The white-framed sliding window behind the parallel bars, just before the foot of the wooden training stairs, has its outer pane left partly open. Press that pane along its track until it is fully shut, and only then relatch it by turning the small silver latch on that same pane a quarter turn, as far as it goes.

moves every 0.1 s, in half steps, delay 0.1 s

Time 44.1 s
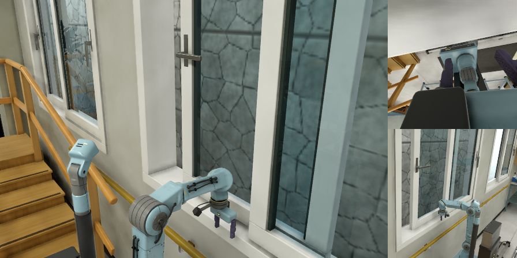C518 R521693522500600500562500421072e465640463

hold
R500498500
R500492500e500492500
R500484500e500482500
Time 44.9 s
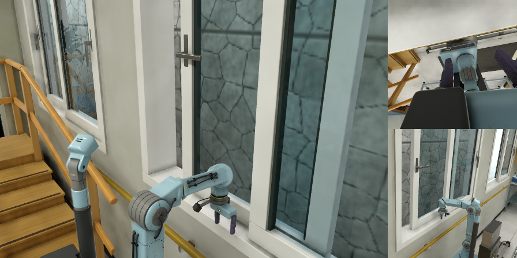C518 R521687522500600500562500421072e465632463

R500448500e500460500
R500452500e500460500
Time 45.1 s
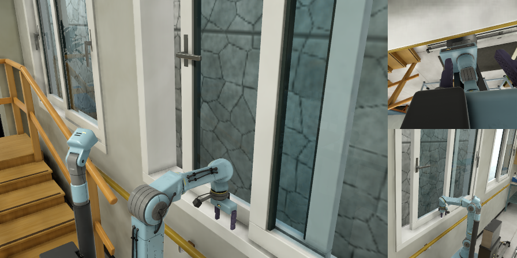C518 R521682522500600500562500421072e464628463

R500456500e500458500
R500460500e500458500
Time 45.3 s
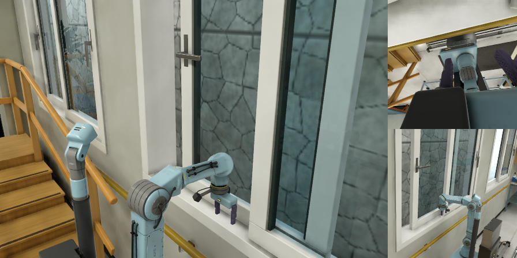C518 R521676522500600500562500421072e464623463

R500458500e500458500
R500462500e500458500
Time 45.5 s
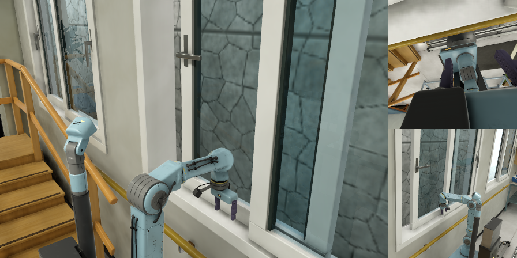C518 R521672522500600500562500421072e464619463

R500460500e500458500
R500456500e500458500
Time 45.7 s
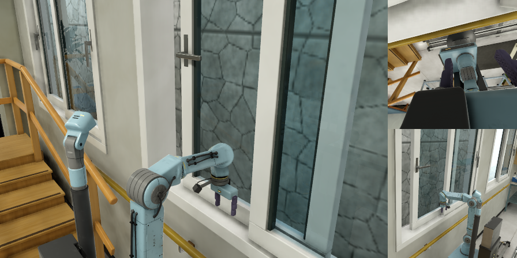C518 R521667522500600500562500421072e464614463

R500458500e500458500
R500458500e500458500
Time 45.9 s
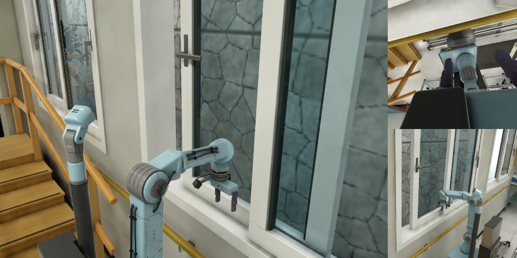C518 R521663522500600500562500421072e464610463

R500460500e500458500
R500462500e500460500
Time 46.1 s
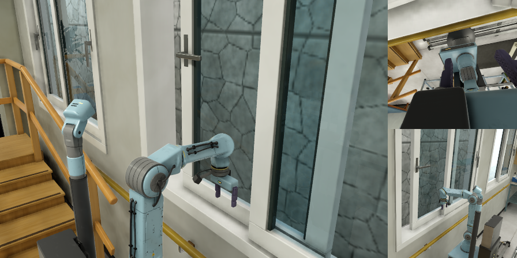C518 R521658522500600500562500421072e464605463

R500458500e500460500
R500458500e500458500
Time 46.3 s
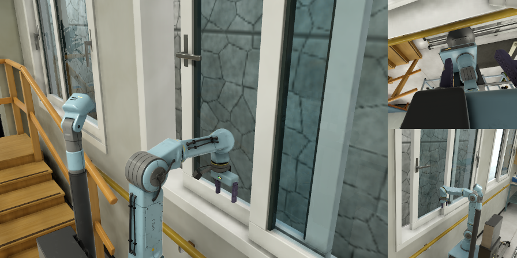C518 R521654522500600500562500421072e464601463

R500458500e500458500
R500460500e500458500
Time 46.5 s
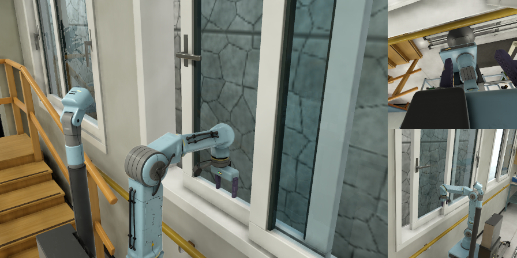C518 R521649522500600500562500421072e464596463

R500458500e500458500
R500460500e500460500
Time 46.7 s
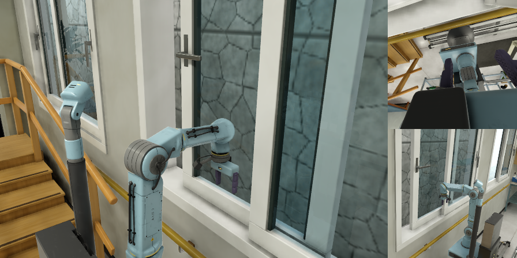C518 R521645522500600500562500421072e464591463

R500460500e500458500
R500460500e500458500
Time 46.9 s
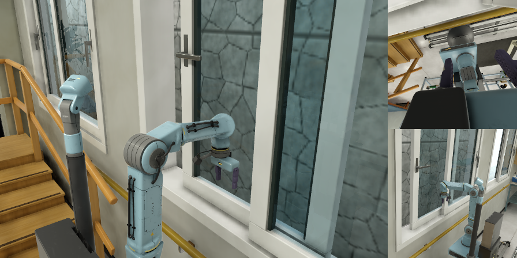C518 R521640522500600500562500421072e464587463

R500456500e500458500
R500460500e500458500
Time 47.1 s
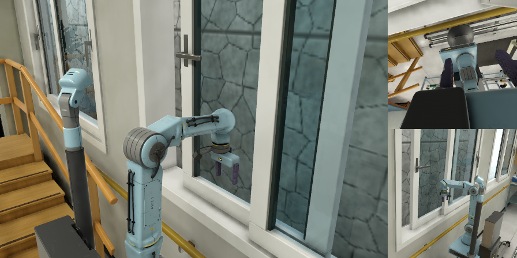C518 R521636522500600500562500421072e464582463

R500458500e500458500
R500458500e500458500
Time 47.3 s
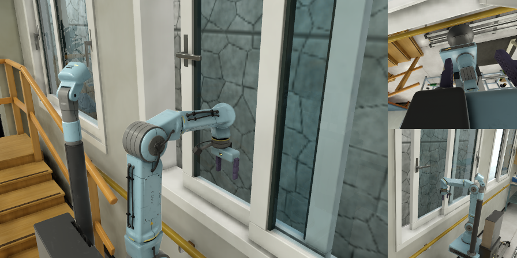C518 R521631522500600500562500421072e464578463

R500460500e500460500
R500460500e500458500
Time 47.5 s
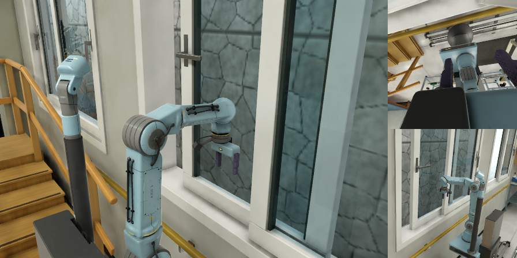C518 R521626522500600500562500421072e464573463

R500464500e500458500
R500472500e500460500
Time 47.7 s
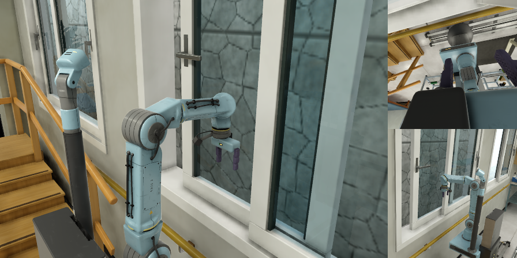C518 R521622522500600500562500421072e464569463

R500480500e500472500
R500490500e500486500
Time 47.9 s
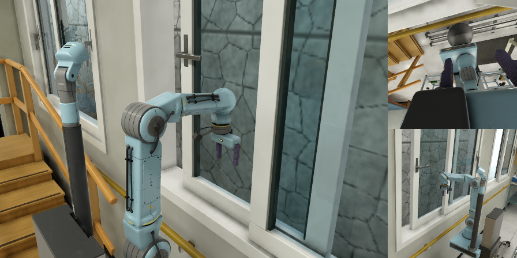C518 R521619522500600500562500421072e464565463

hold
hold
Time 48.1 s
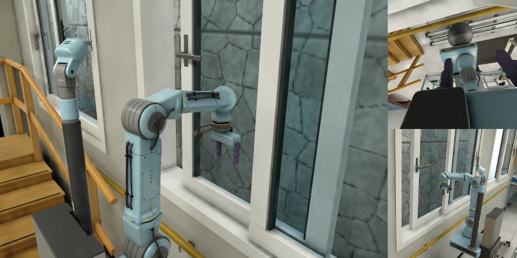C518 R521619522500600500562500421072e464565463

R496490498499496494497
R493478495499492488489
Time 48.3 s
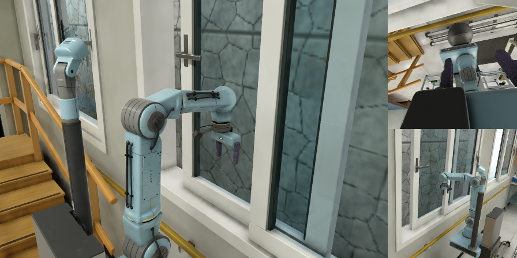C518 R521619522500600500562500421072e464565463

R487464494498486480500
R485454492497482473489
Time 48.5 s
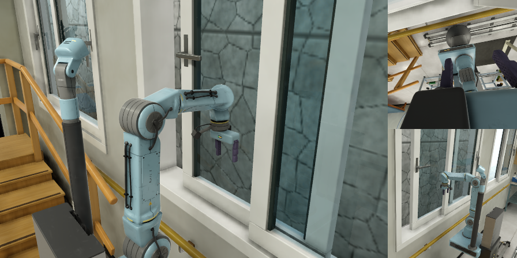C518 R520616522506600500565496424061e461565460

R485448494496480471500
R487446492496478469490
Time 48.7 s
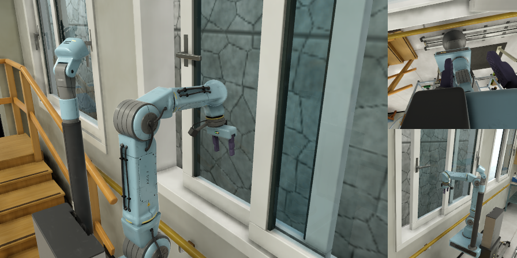C518 R519610521517599499569488429052e458565457

R488448497496478471500
R488446497496478469490
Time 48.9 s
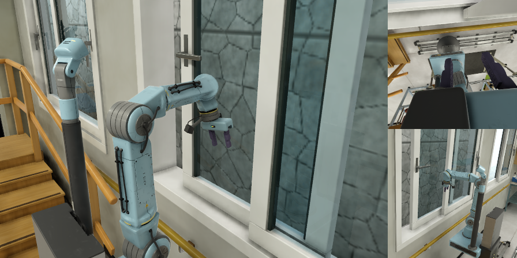C518 R517605520528596500573478435044e455565454

R490446499496478469500
R492446501496480471490
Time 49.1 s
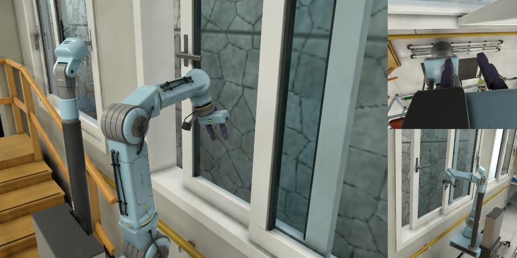C518 R516599520539592501575469442036e452566451

R494446503498480469500
R496446503498478469491
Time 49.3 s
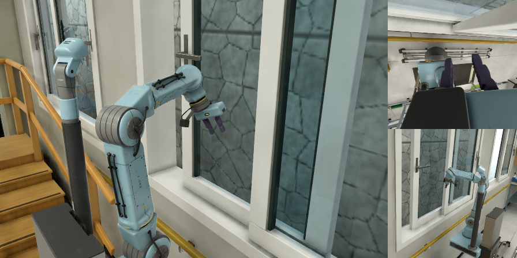C518 R515593520549587503575459448028e450566449

R496446501496478471500
R498446504496478471490
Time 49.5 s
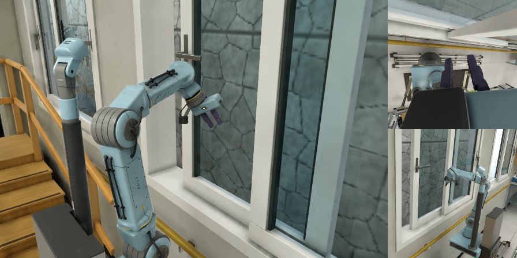C518 R515587521558581507574450455020e448566447

R495444505496478469500
R495444505498480469493
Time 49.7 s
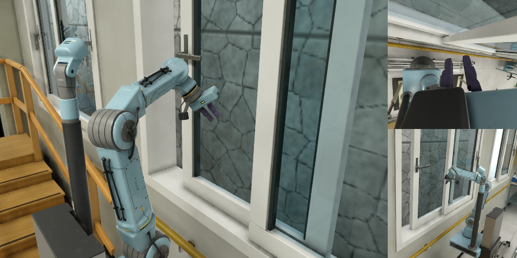C518 R514581521566574511572442462011e446567445

R497446508498480469500
R499446508496478469495
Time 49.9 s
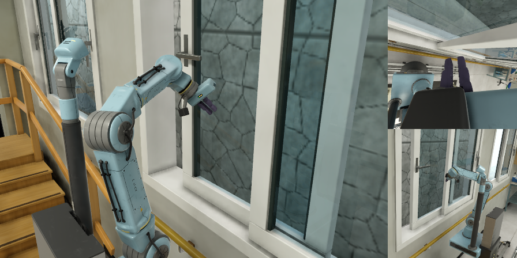C518 R514574522573566516567433468004e445568443

R499444508496478469500
R497444510498478469500
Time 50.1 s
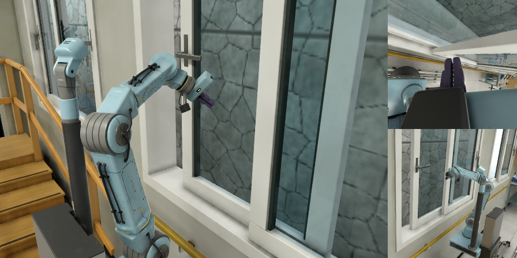C518 R513568523579558521561425475000e444568441

R497444510498478469500
R497444508496480469500
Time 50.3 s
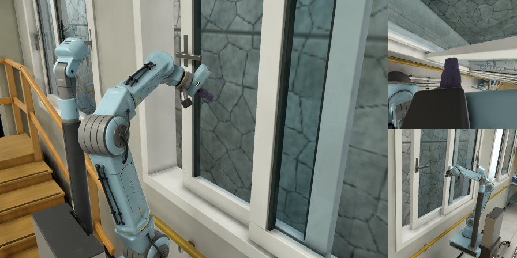C518 R513562524583549527554418481000e443569439

R497446508497480471500
R495444509498478469500
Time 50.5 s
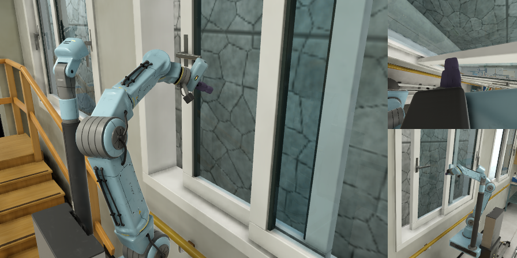C518 R513556525586540533546412486000e443569437

R495442507496478469500
R495444509496478469500
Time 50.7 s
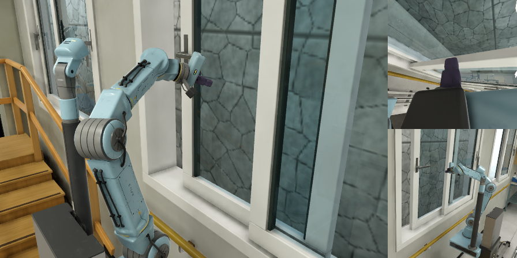C518 R512550526587530540537407490000e443570435

R493444509498478469500
R493444507498478469500
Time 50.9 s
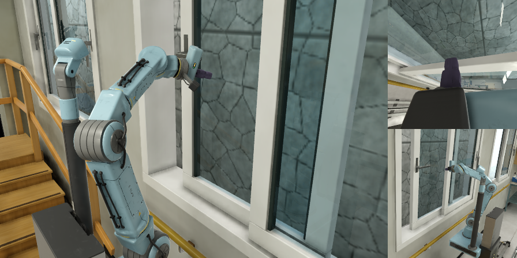C518 R512544527586521546527404494000e443570434

R491442507496478469500
R491448505496480471500e519504480
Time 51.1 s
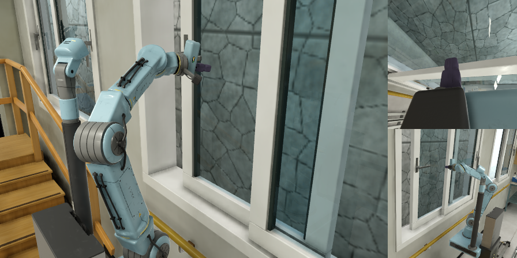C518 R511538528584512553516401497000e444570432

R492458503499484476500
R494472501500488484500
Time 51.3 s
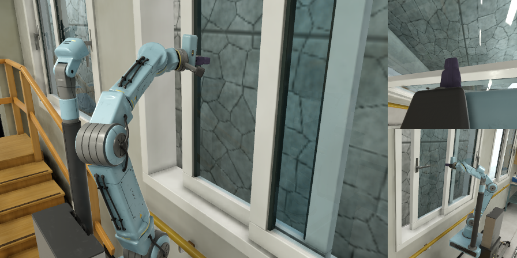C518 R509532528580504559505400500000e446571430

R496486501
hold
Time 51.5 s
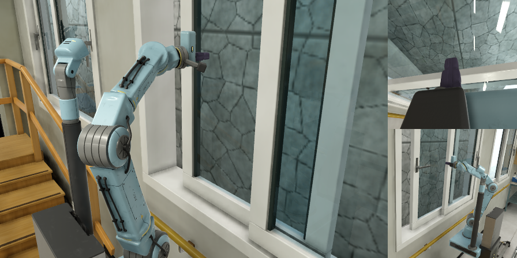C518 R509530528578500562500400500000e447571429

R502500500500500500500
hold
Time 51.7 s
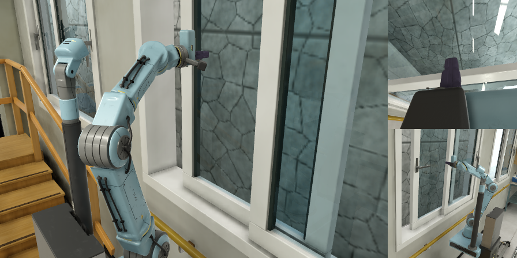C518 R509530528578500562500400500000e447571429

R500500500 B500501500
B500507500
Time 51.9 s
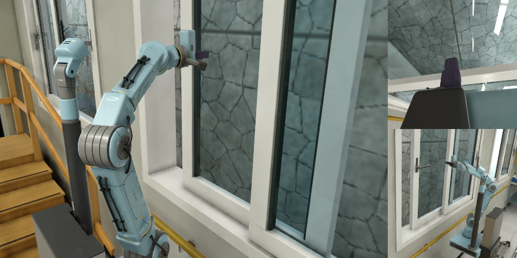C518 R509530528578500562500400500000e447571429

B500519500
B500532500
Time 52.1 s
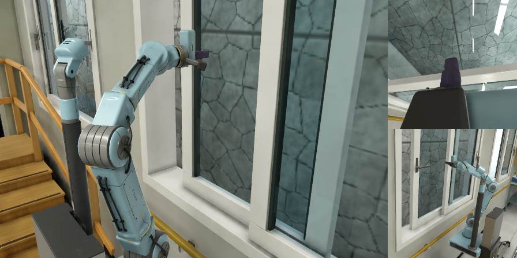C518 R508529529578500562500400500000e445571432

B500545500
B500553500
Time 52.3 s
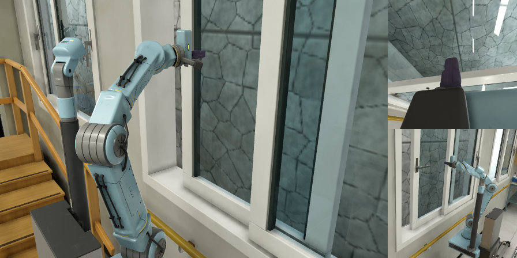C518 R503530536578500562500400500000e439571439

B500558500
B499560500
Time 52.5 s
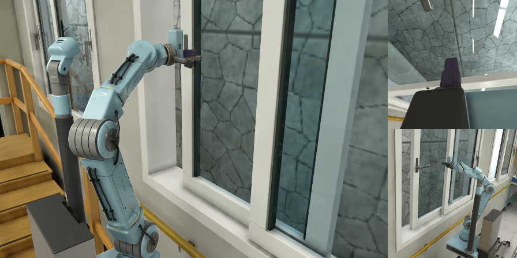C518 R495530545578500562500400500000e431571449

B499557500
B500553499
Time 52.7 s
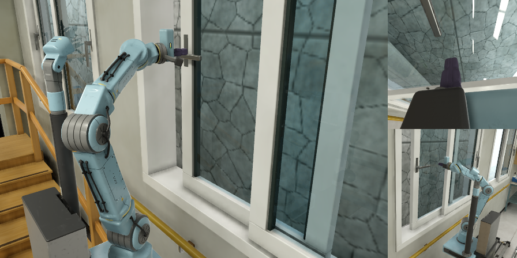C518 R487530556578500562500400500000e423571459

B500546499
B500534500
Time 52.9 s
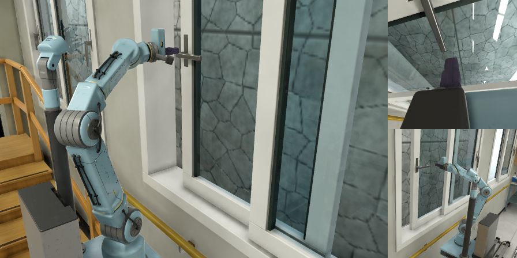C518 R480530565578500562500400500000e416571467

B500522500
hold
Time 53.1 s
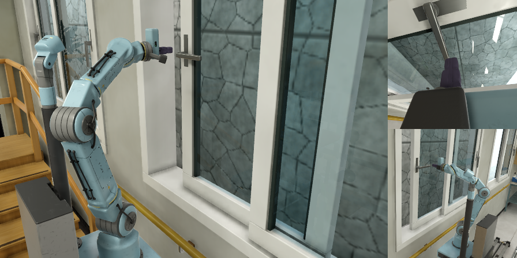C518 R475530571578500562500400500000e413571472

hold
hold
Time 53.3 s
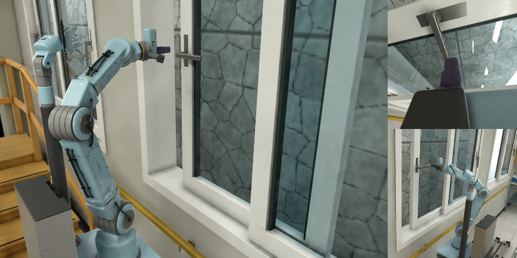C518 R475530571578500562500400500000e413571472

hold
hold
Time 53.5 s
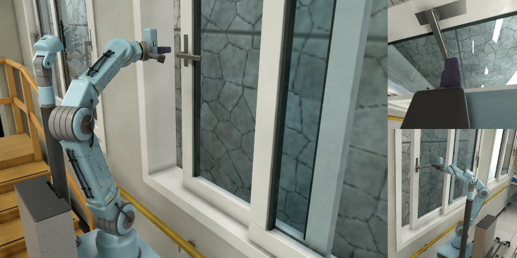C518 R475530570578500562500400500000e413571472

hold
hold
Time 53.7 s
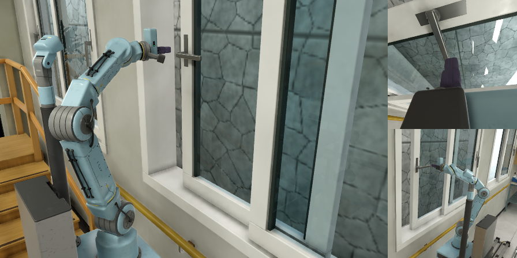C518 R475530571578500562500400500000e413571472

hold
R509500507
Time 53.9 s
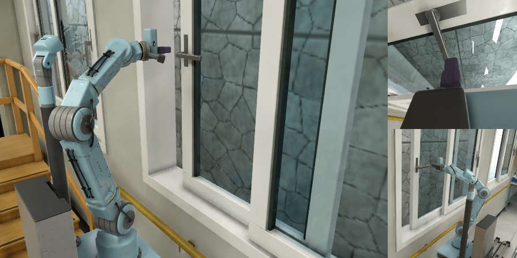C518 R475530571578500562500400500000e413571472

R522500515
R541500529
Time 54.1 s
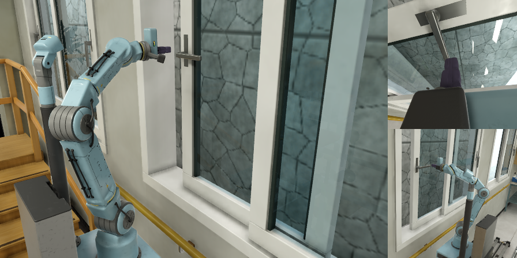C518 R477529572578500562500400500000e414570473

R556498539
R567498547
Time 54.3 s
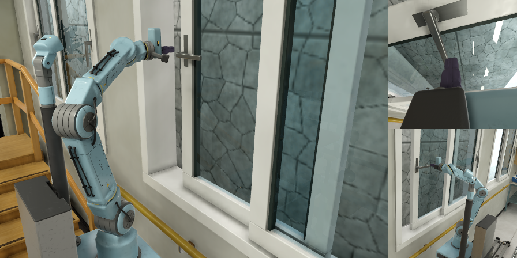C518 R482529575578500562500400500000e417568478

R569498549
R557498541
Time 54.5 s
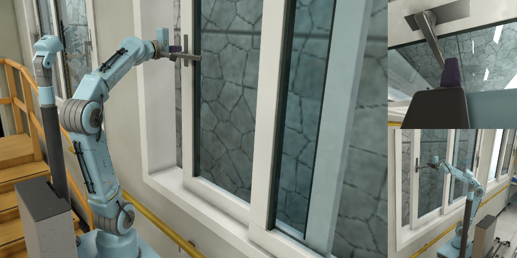C518 R489529580578500562500400500000e420567484

R546498534
R535498527
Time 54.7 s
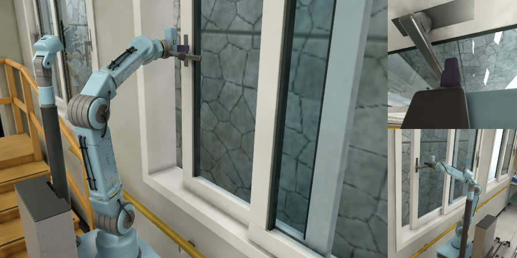C518 R495529585578500562500400500000e423566489

R527500524
R517502528
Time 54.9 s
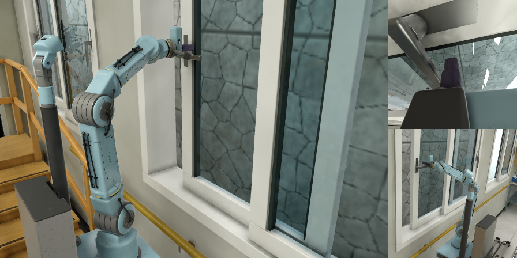C518 R499529588578500562500400500000e424565492

R504500531
R490500531
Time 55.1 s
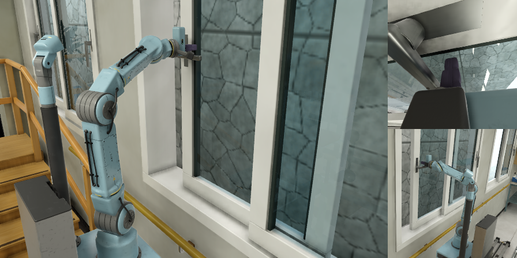C518 R500529591578500562500400500000e425565495

R480498530
R472498533
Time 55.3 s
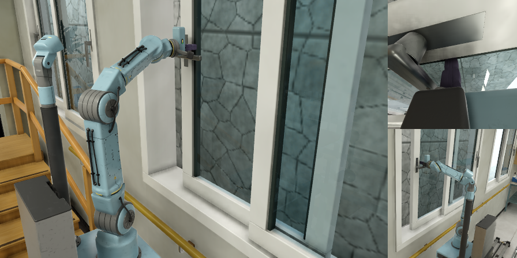C518 R499529594579500562500400500000e426565497

R459498551
R438498579
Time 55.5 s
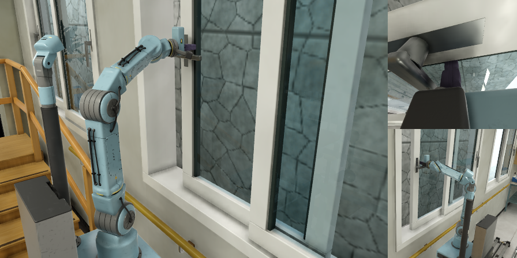C518 R499529594580500560501400500000e426565498

R416498606
R402498625
